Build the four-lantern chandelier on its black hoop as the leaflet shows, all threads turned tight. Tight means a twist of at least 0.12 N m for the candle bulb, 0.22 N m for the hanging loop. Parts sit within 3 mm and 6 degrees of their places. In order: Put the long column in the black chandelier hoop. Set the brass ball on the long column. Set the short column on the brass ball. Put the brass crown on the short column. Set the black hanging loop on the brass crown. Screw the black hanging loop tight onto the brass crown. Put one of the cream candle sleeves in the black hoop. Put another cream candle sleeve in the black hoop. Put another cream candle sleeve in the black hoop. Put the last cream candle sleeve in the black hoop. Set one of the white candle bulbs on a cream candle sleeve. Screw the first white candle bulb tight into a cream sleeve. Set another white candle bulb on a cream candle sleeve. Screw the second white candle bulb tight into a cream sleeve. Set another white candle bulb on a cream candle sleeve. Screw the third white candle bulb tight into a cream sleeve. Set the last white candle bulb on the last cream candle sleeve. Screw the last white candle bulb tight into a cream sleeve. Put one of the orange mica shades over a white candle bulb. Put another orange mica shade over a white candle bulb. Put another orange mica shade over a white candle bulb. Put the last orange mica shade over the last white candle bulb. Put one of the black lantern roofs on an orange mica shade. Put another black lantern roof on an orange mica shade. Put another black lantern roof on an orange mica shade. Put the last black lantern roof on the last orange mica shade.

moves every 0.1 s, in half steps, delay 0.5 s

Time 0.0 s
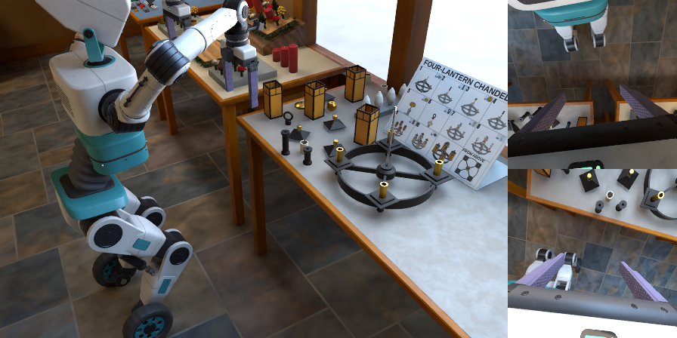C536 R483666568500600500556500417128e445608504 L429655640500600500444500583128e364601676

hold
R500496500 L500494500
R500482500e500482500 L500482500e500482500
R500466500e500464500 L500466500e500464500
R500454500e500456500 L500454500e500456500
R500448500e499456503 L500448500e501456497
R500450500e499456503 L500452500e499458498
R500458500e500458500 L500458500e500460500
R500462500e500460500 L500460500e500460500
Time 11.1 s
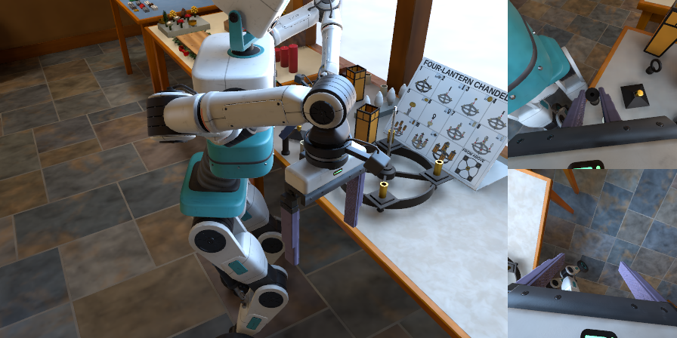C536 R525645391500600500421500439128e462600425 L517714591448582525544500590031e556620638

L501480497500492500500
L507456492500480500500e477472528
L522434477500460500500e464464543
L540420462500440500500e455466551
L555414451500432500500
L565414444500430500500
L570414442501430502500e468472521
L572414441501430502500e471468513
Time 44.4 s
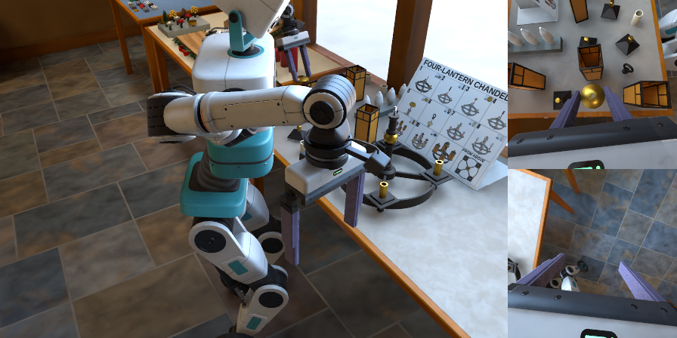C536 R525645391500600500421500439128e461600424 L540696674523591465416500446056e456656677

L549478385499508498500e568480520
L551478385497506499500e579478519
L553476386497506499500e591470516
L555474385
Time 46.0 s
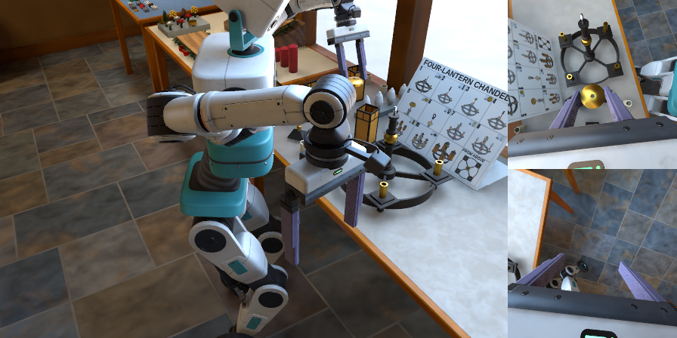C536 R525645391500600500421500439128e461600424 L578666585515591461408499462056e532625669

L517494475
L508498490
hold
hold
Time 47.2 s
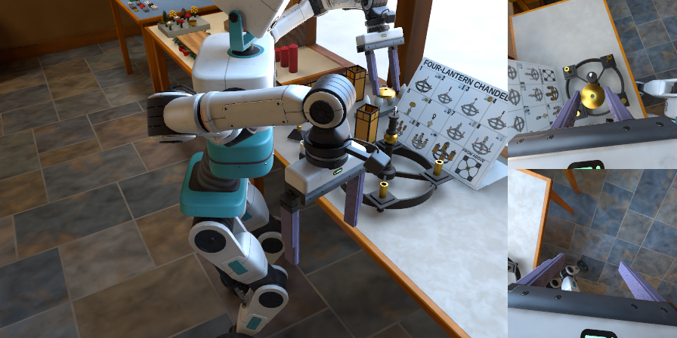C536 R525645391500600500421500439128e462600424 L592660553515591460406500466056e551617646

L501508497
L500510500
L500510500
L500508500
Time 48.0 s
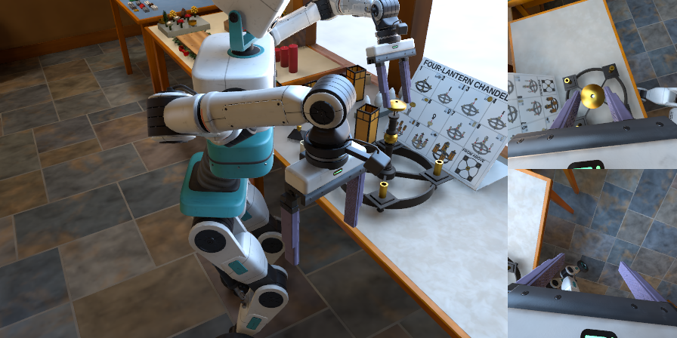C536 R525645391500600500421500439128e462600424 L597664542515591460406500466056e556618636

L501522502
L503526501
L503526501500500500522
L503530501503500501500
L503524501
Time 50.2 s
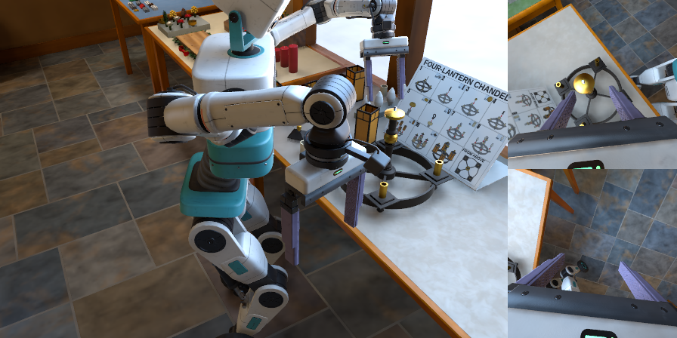C536 R525645391500600500421500439128e462600424 L587665556497586449400501507078e550627651

L430548587492564510500
L431552584494564511500
L432554582495564513500
L433556581495564513500e498518501
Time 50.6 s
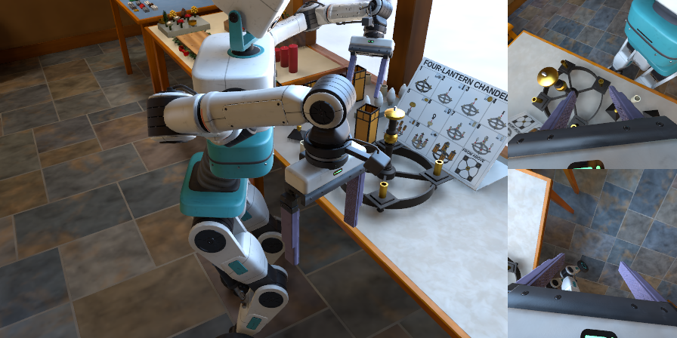C536 R525645391500600500421500439128e462600424 L573671575469580449415501552059e543637662

L435558580498564514500e500502500
L437558579500564513500e502492499
L440556580500564513500e504482498
L441556582501564513500e508478494
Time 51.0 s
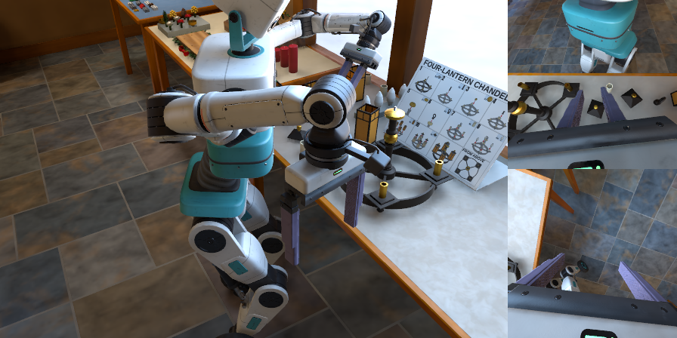C536 R525645391500600500421500439128e462600424 L558682594442574464448501586040e539645665

L442556581501564513500e510480493
L445554582504564514500e510490493
L447552581506562513500e506498495
L451546577505556511500e505504496
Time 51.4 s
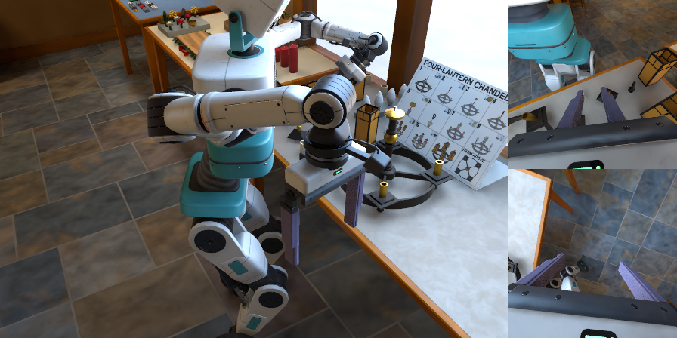C536 R525645391500600500421500439128e462600424 L544695611425566495493500600040e539644665

L461538568504550509500e500506500
L473526547504534505500
L486514526503520501500
L494506511
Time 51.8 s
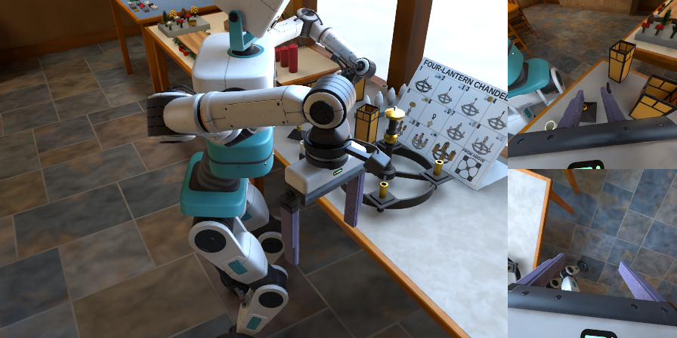C536 R525645391500600500421500439128e461600424 L531707629425558533540500592040e541641664

L497500503500502500500
L500500500
hold
hold
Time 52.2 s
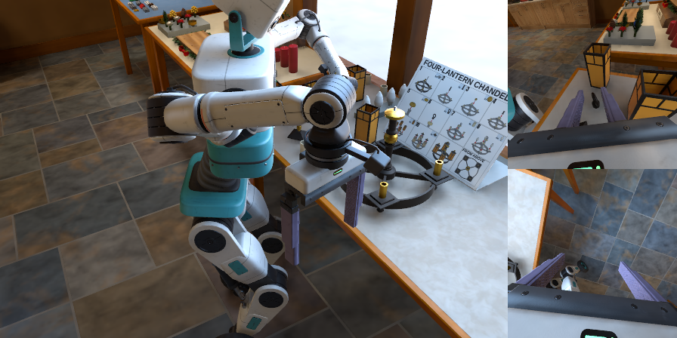C536 R525645391500600500421500439128e462600424 L525713640435553554563500577040e540643664

hold
L496510502500494500500
L492524506501488502500
L487536510501490502500
L484544509500494500500
L486542508
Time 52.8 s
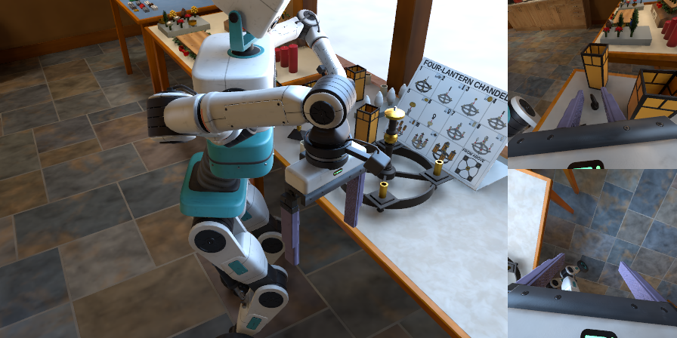C536 R525645391500600500421500439128e462600424 L525713640435553554564500577040e540643665

L490534507499500498460
L495518504499500498500
L498506501
L500502500
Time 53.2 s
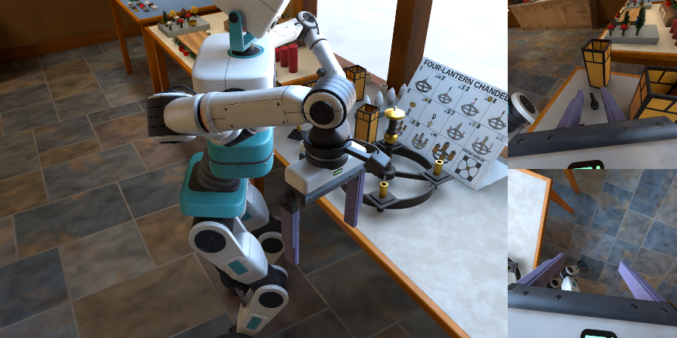C536 R525645391500600500421500439128e462600424 L523719642431552550559500581040e539646666

hold
hold
hold
hold
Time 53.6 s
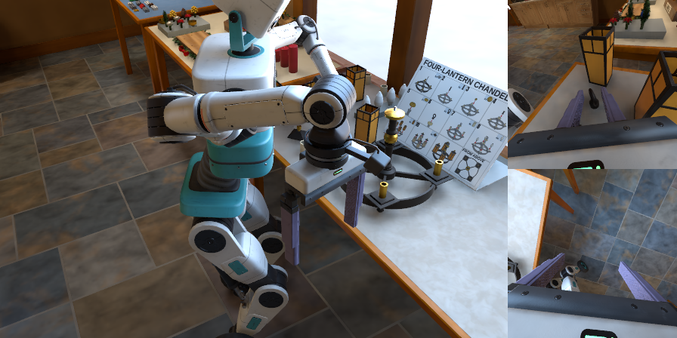C536 R525645391500600500421500439128e462600424 L521725643431553550558500581021e538648666

L501484497500496500500
L503468492500490500500
R500500500 L513452470500480500500
L525442449500470500500e510474493
L537436431501464502500e521470484
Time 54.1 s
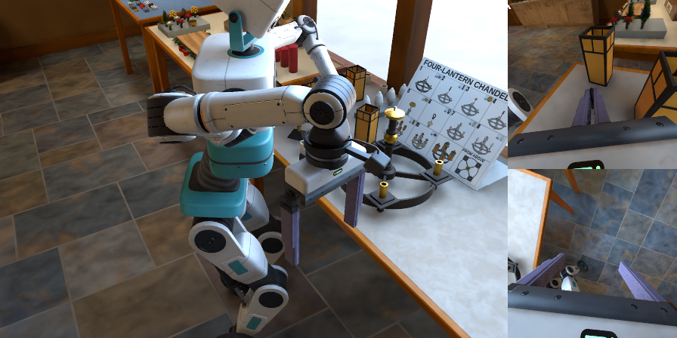C536 R525645391500600500421500439128e462600424 L521725643431553550558500581007e538648666

Re498500501 L543432417501462502500e531460471
L548430408500462500500e533460467
L553430404500460500500e531468466
L556430400500458500500e530476464
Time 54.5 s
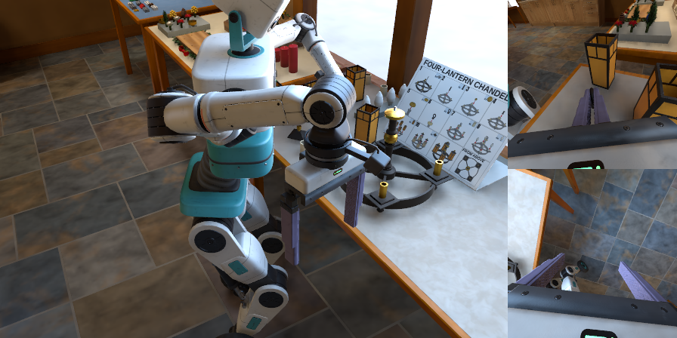C536 R525645391500600500421500439128e462600424 L523717639426553542549500587007e538644666

L557430397500458500500e526478466
L558430397498456501500e523476468
L560430396498452501500e519472469
L565432396500448500500
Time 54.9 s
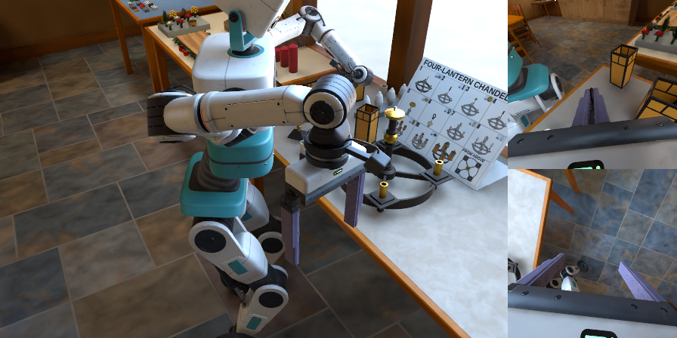C536 R525645391500600500421500439128e461600424 L533702620418553519523500597007e545636660

L567432395500446500500
L569432396498440501500
L572432397498434501500
L573434399499430498500
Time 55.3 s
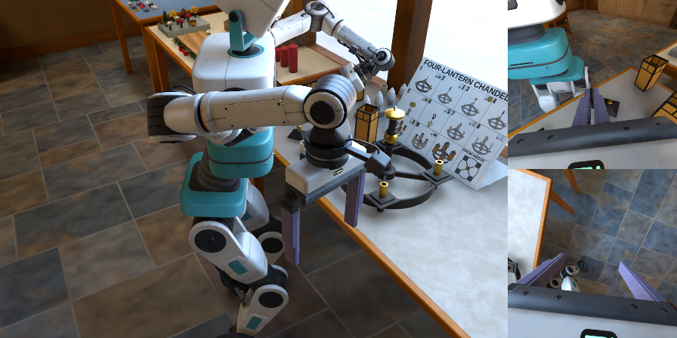C536 R525646391500600500421500439128e462600424 L545686597416553492490500600007e550631652

L574434403499432498500
L570438411498440501500
L560448424498452501500e492470497
L540466449499468498500
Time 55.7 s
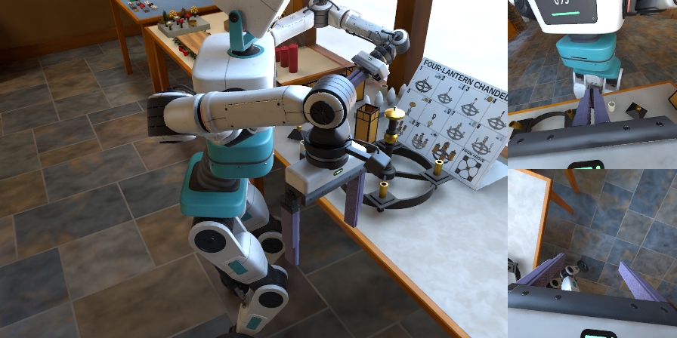C536 R525646391500600500421500439128e462600424 L560671575426553458450499587007e551626649

L524482470499480498500
L511494486
hold
hold
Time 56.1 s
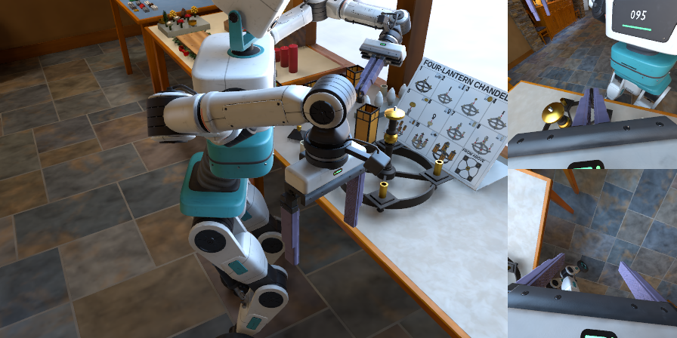C536 R525645391500600500421500439128e462600424 L575657554453553429417499555007e549620649

hold
hold
hold
hold
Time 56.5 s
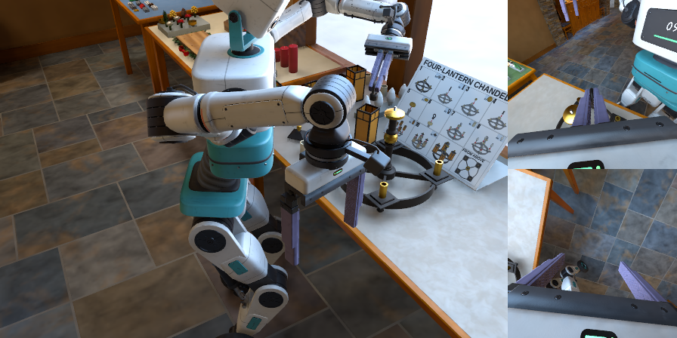C536 R525645391500600500421500439128e462600424 L580653548462553424410500544007e549618649

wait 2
L516500493
L536500483
L556502473
L565504468
L550508475
L528512485502498499500
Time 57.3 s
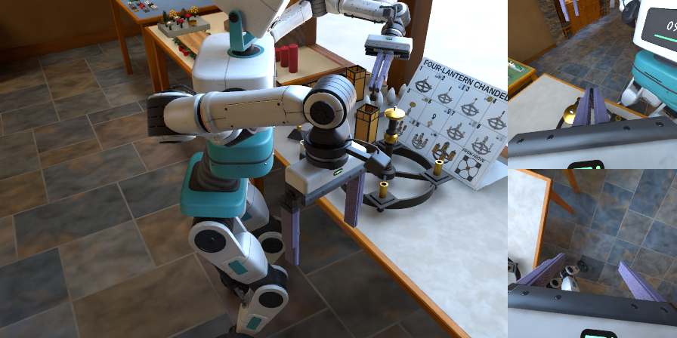C536 R525645391500600500421500439128e462600424 L580653548462553424410500545007e550618648

L513512494
L504510500
L500510500
L500512500
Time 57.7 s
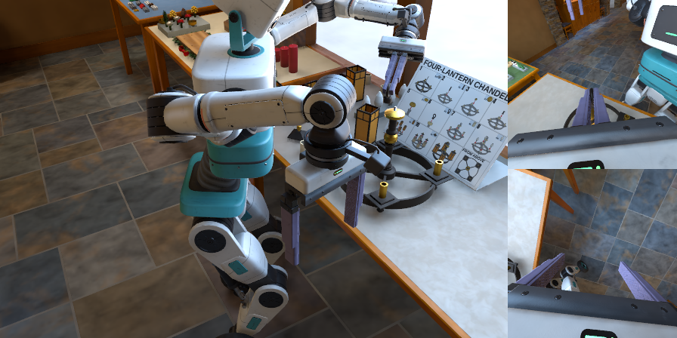C536 R525646391500600500421500439128e462600424 L592654542461553424411500545007e557621636

L500512500500500500500
hold
hold
hold
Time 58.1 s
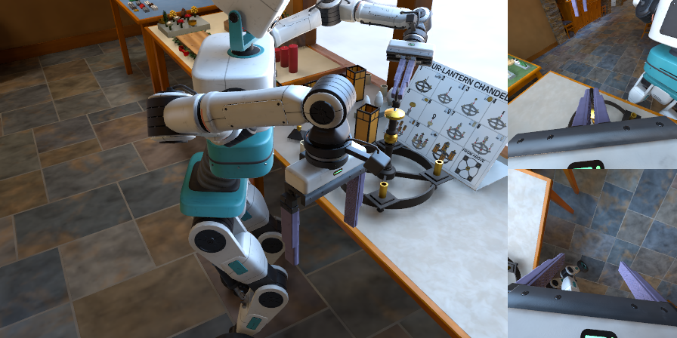C536 R525645391500600500421500439128e462600424 L595656541462553424410500544007e558622634

L503500501
L501504502500500500540
L501504502500500500540
L503504501500500500540
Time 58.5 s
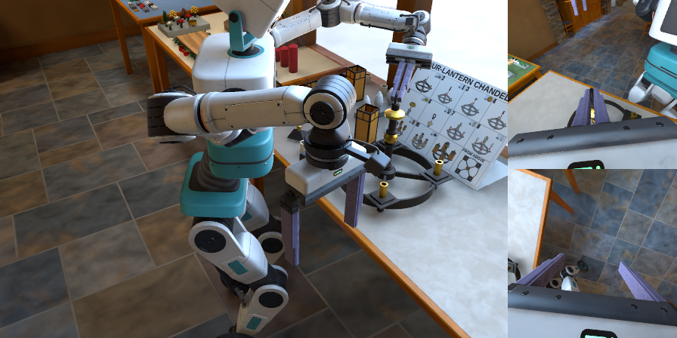C536 R525646391500600500421500439128e462600424 L595658541462553424410500544007e558623634

L501504502500500500540
L499500498500500500525
hold
L500500500
hold
L500500500502496499500e494490507
